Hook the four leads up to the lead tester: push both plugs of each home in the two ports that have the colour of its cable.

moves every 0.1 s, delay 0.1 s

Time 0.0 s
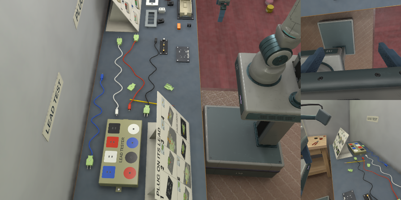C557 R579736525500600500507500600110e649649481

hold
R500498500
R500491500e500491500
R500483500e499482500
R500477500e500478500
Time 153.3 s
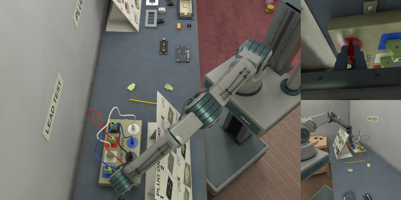C557 R476794353503591542400499508013e540703371

R500501501
hold
R500501500
hold
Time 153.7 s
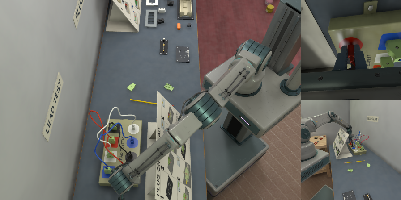C557 R476794353504590543400500508013e540702371

hold
R500505501
R500509501499500500500
R500513501498500500500
R500517502
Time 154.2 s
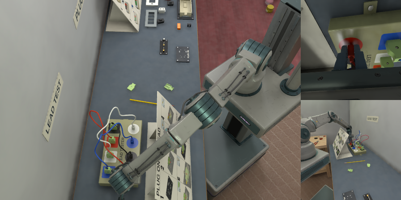C557 R476794353503590542400500508013e540703371

R500519502497500499500
R500521502
hold
hold
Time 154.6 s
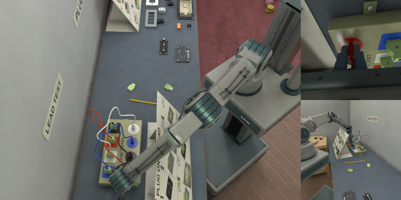C557 R476794353503591542400500508013e540703371

hold
R500514502498500499500
R500508501499500499500
R500503501500500499500
R500499501
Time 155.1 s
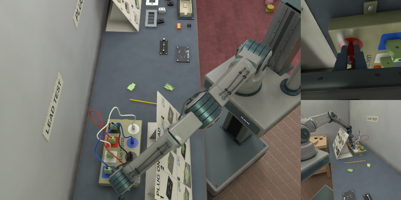C557 R476794353504591542400500508013e540703371

R500498500500499500500
hold
hold
R500499500500500500517
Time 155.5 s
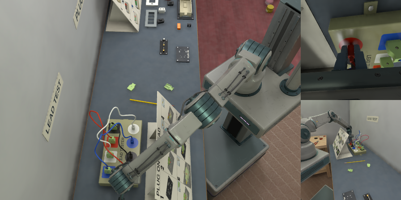C557 R476794353504591542400500508013e540702371

hold
R500499498
R500499494498500500500
R500497488496500500500
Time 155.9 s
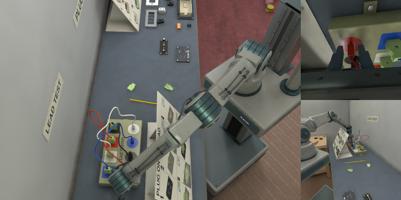C557 R476794353503591542400500508030e540702371

R499493483494500500500
R499489478493500500500
R498484476492500501508
R498476477493500501500
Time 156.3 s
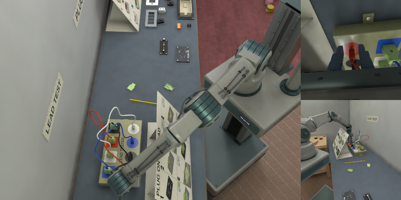C557 R475791346503594535400501508030e540701372

R499468479493500500514
R499461483494500500500
R499455488495500500507
R499449493496500500500
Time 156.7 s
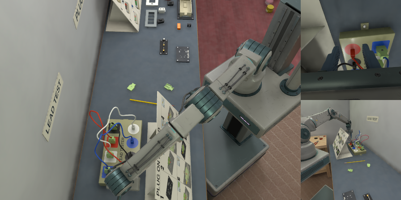C557 R475778337502597525400501508046e540695374

R498448497497500500507
R499452499498500500500
R499458499
R499470499499500500500
